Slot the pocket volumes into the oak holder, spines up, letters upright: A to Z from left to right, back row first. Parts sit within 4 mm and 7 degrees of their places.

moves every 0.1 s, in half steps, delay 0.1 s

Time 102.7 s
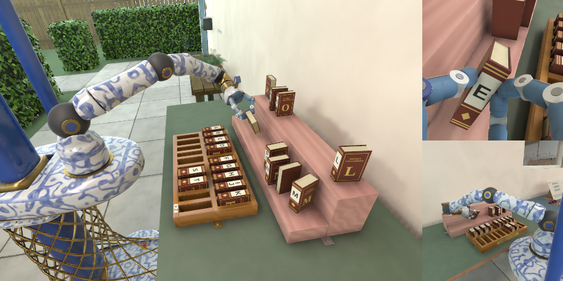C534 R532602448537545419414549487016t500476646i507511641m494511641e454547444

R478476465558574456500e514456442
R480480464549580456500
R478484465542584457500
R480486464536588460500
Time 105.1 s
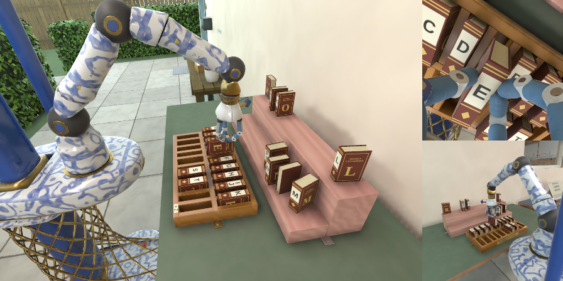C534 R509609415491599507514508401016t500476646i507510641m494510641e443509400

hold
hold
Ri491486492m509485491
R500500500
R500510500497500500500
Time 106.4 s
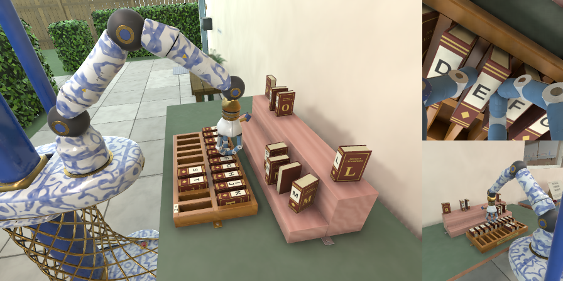C534 R510623415491599506513507401017t500475646i507510641m494510641e448514401

hold
R500500500500500500500
Rt500502499
Rt500499499i502501500m498501500
Rt500498499i504502500m497502500
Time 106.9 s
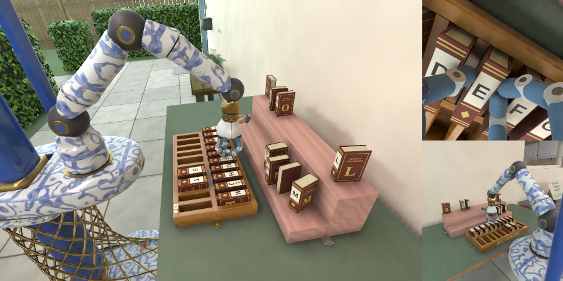C534 R509624415492600505512506401019t500473646i507511641m493511642e449515401

Ri504502501
Rt500499500
Ri503502501
hold
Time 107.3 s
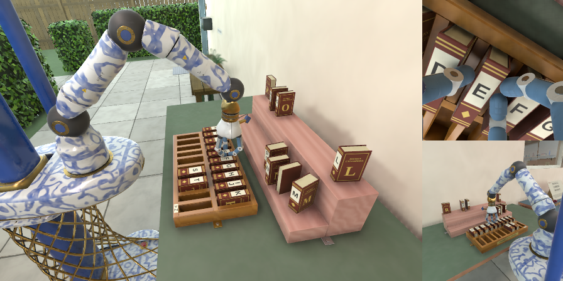C534 R509624415492600505512506401024t500472645i510512641m490513642e449514401

R501496499t500497501i509505503m495502502
R500486500500502497500t500494501i517507505m487504504
R500474497500506492500t500495501i521507505m485503504
R502458493501512480500i519506504m488502503
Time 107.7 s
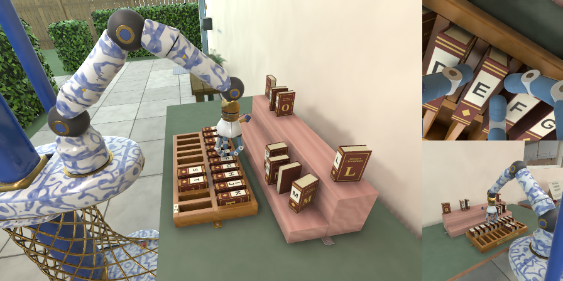C534 R510622415494600505511506401039t500468646i521516645m482515644e446512401

R509444483499520467500t500501500i509502502m493501501
R522438465497528456500t500501500i499498500m496501501
R537440446494530448500i495497499
R550446431493526446500
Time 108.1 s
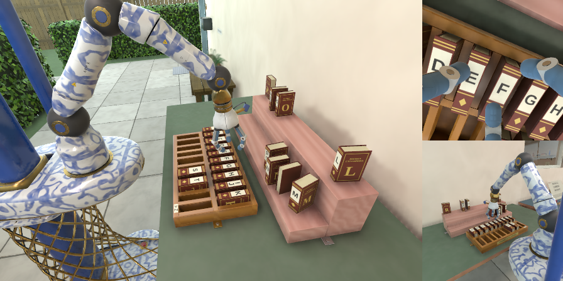C534 R513611411517598504498504400052t500467647i533519647m473516646e436503401

R559450422492522447500i497499500m499500500
R565454417490516449500
R570456414489508450500
R572460410487502452500
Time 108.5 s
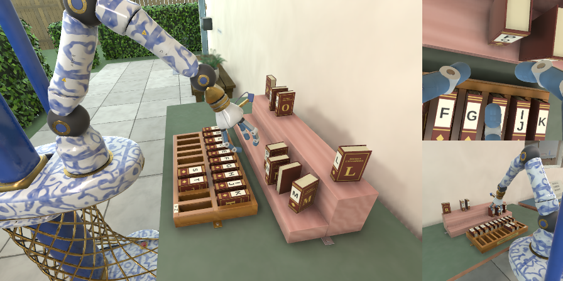C534 R528598392558581492482503402050t500467647i528517647m472517647e428498401

R573466409487498452500
R575468407489494450500e535524456
R575472407491490450500e543534440
R575474410494484450500e549544426
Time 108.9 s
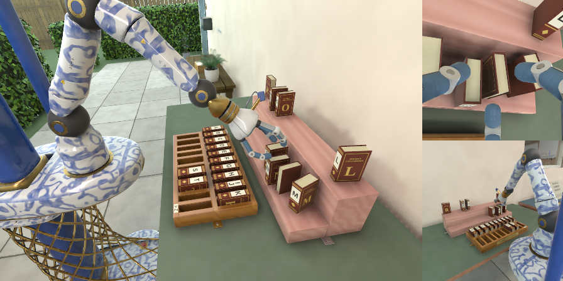C534 R545589372583555489486501401050t500467647i528517647m472517647e434503391

R575478413494480450500
R566486427496480455500
R554494443498482460500
R539500466499488473500
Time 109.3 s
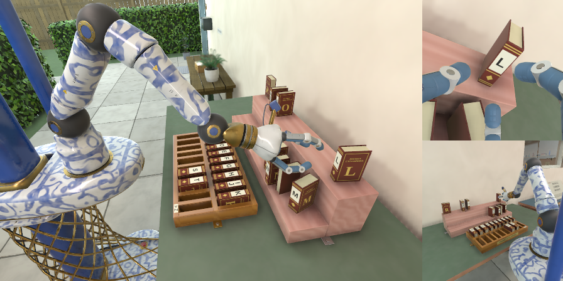C534 R561584355597524500499501400050t500467647i528517647m472517647e445515375

R526506481500494486500
R513506493
R503502497500500497500
hold
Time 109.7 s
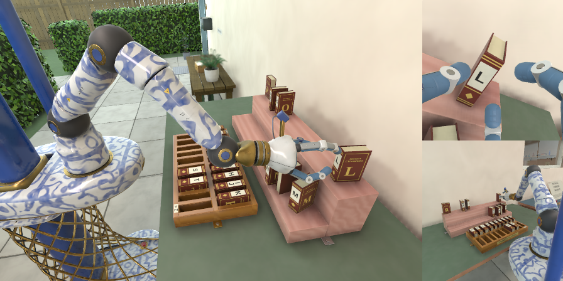C534 R566584352599515504504501400050t500467647i528517647m472517647e448520372

hold
R514508500
R528514501
R538518500
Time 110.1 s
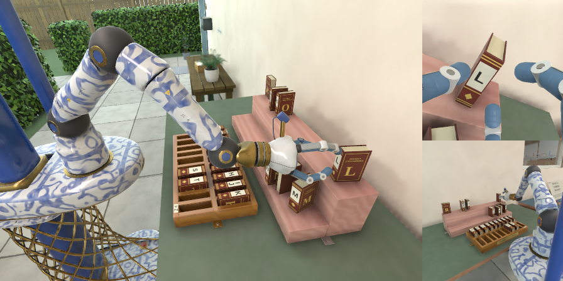C534 R567585352599514504504501400050t500467647i528517647m472517647e449521372

R541520500t500503500i498498500m502498500
R533516499t500508500i493495500m507496500
R521510499t500512500i489494500m510494500
Rt500503499i496498499m504498499
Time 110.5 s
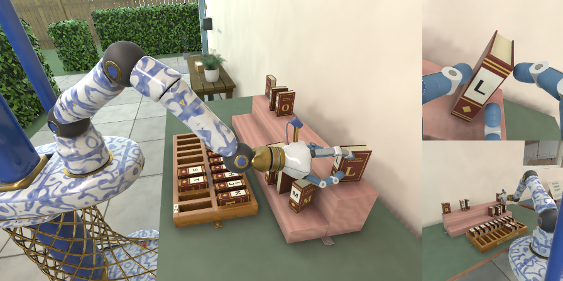C534 R575589352599514504504501400040t500472647i524514647m476514647e454529371

R501502501t500509496i489493494m511493494
Rt500517491i481487488m520487488
R500500500t500522489i477485486m523485486
Rt500522489i485486490m515486490
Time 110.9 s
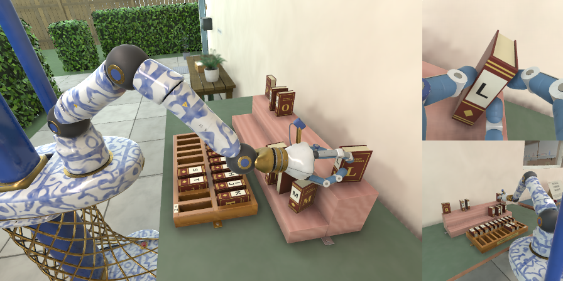C534 R576589352599514504504501400023t500475646i512512642m488512642e454530371

Rt500525488i491484493m508485494
R500498500t500523489i495483494m504484495
R493490501500500503500i496483494m503483495
R483480505500502506500
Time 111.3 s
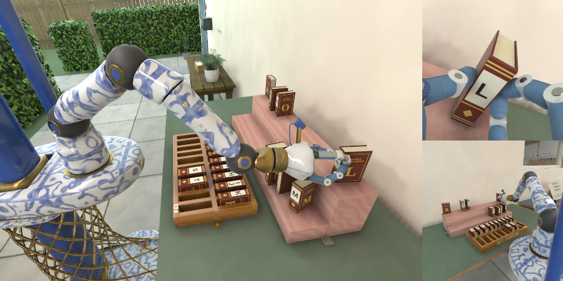C534 R576589352599514504504501400019t500475646i507511642m493511641e454528371

R467468517500508514500i498482494m502483495
R454462533499512525500
R436462555499514534500i499481494m500482495
R422468574502516540500
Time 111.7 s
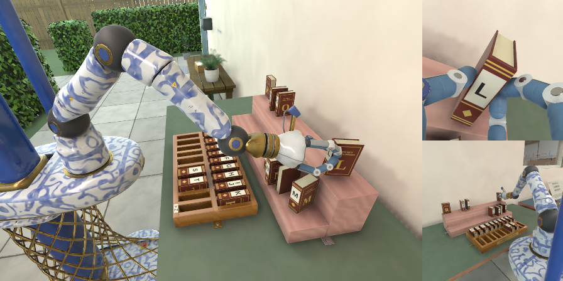C534 R568583357596528497497501400018t500474646i508510642m493511641e444513380

R416476585503516541500t500525488i500481495m499482496
R414482590505514540500i501481495m498482496
R414490592505512537500
R414496595506510536500t500526487i503481495m497482496
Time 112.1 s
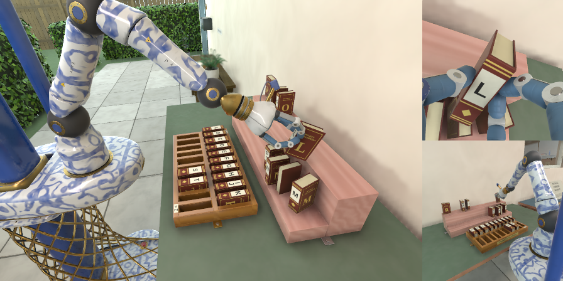C534 R549579375583554488486501401018t500474646i508510642m492510642e428498397

R415500597507508537500
R415504594507506537500e445478538
R415510594506502536500
R417512593506500533500
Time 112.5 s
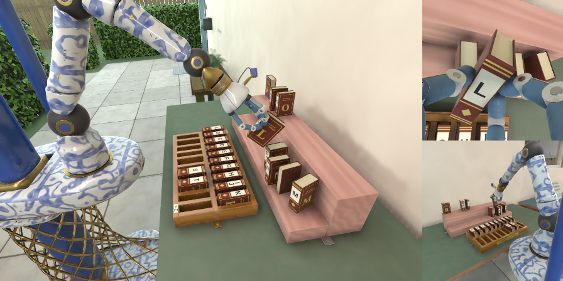C534 R529580395566574488481501402018t500473646i508509642m492510642e416493407

R418516594508498534500
R418520594508494534500
R420524593508492534500
R420526593508492534500
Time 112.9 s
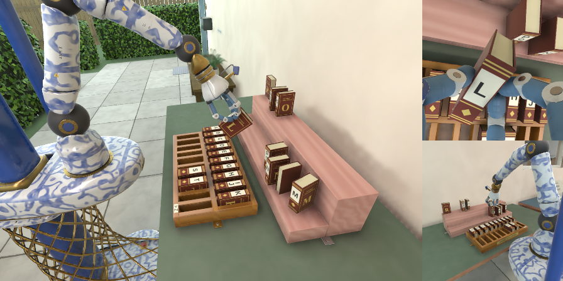C534 R513584413549587492483501402018t500473646i508509642m492510642e411492408

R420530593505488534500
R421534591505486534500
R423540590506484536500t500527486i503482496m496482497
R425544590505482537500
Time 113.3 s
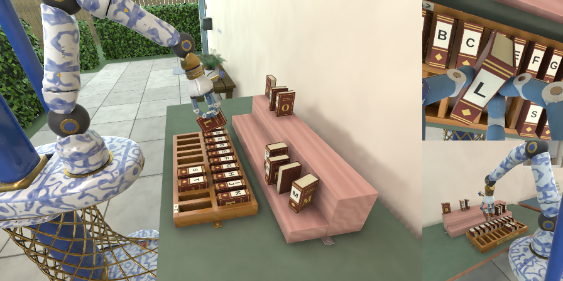C534 R492592436524597499492501400018t500473646i508509642m492509642e411492412

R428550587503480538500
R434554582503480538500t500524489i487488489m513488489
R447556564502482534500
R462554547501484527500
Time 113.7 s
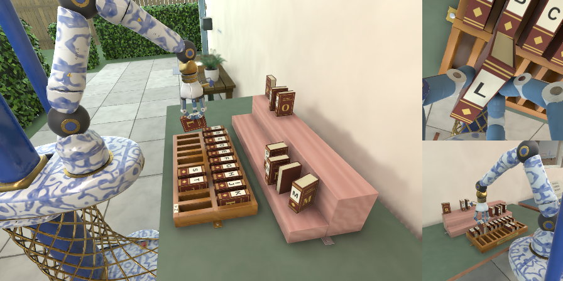C534 R477604454496600502506502400018t500474646i507510641m493510642e421497420

R479544528502490517500i491486491m509487491
R490530512503496509500i491487492m510487492
R497514503
hold
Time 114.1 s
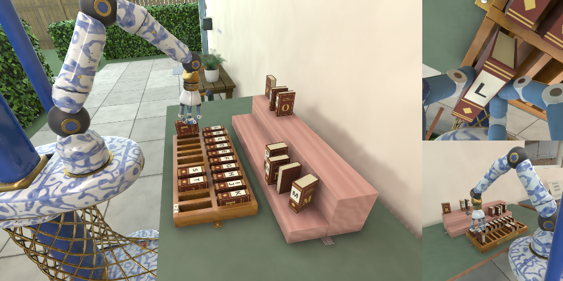C534 R472612459485599502512504401017t500474646i506510640m494510641e426501423

hold
hold
R500506500501500507500
R500514500501500513500
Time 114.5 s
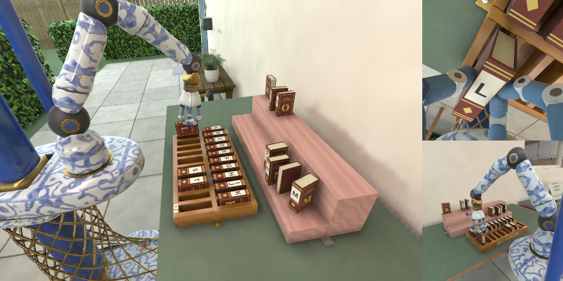C534 R472613459483599502512504401017t500474646i506511641m494511641e427502424

R503520500
R500522500
R499532499
R500540500t500518493i492491494m508492494
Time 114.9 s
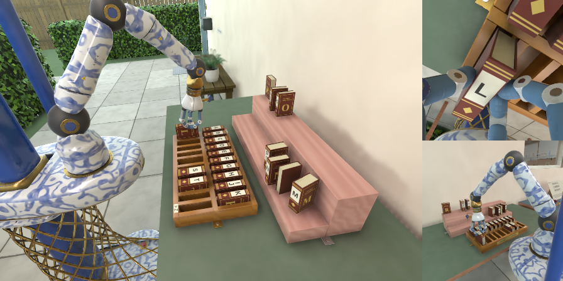C534 R472617459479598502512505401017t500474646i506511641m494511641e430504425

R500536500t500506498i497497498m503497498
R500526500500500500500t500499500i501500500m499500500
R500514500
hold
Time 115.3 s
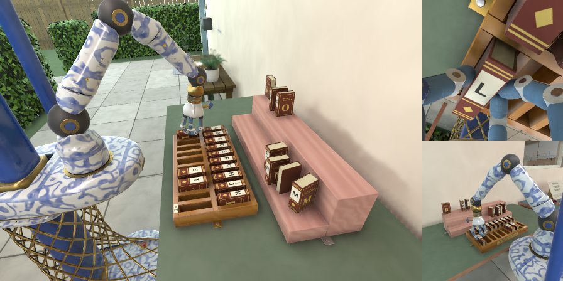C534 R472625459479598502512505401020t500472647i507511641m493512641e434507427

hold
hold
hold
Rt500499499i502501500m498501500
Rt500495499i511503502m489504502
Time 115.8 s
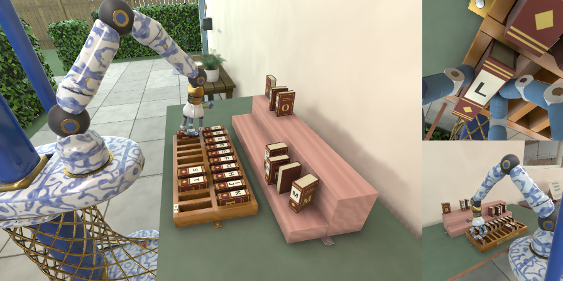C534 R472625459479598502512505401022t500471646i508512641m492512641e434508427

Rt500494500i514505504m485505504
Rt500497500i514503504m486503504
Rt500501501i509501503m491501503
R500498497t500503501i506500502m495500502
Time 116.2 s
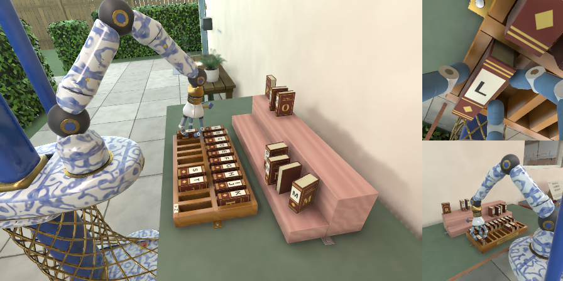C534 R472625459479598502512505401043t500467646i523515645m477516646e434508427

R500496497t500498500i507502501m493502501
R500486500t500495500i508504501m492503501
R501474499t500495500m494503500
R509458483502496496500t500497500
